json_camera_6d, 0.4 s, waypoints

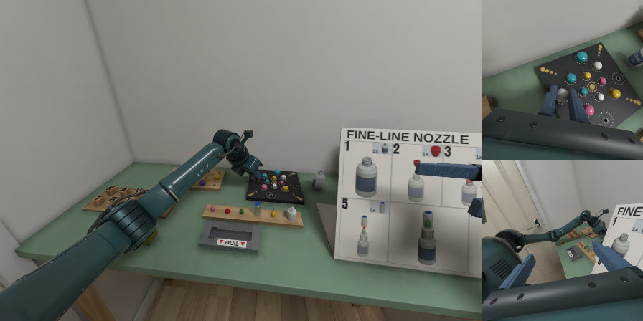R 296 35 259, -95 -8 31, 32 -33 89, 110. L 50 51 670, 44 50 75, 71 32 -63, 23. Base. Camera 1212, 0 -89 -46
{"right": {"position": [0.296, 0.035, 0.259], "rotation": [-0.029, -0.940, -0.339, 0.319, -0.330, 0.888], "gripper": 0.110}, "left": {"position": [0.050, 0.051, 0.670], "rotation": [0.558, -0.802, 0.213, 0.706, 0.324, -0.630], "gripper": 0.023}, "base": [0.000, 0.000, 0.000]}

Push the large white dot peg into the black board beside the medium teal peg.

{"right": {"position": [0.296, 0.035, 0.259], "rotation": [-0.029, -0.940, -0.339, 0.319, -0.330, 0.888], "gripper": 0.110}, "left": {"position": [0.050, 0.055, 0.672], "rotation": [0.558, -0.802, 0.214, 0.706, 0.324, -0.630], "gripper": 0.000}, "base": [0.000, 0.000, 0.000]}
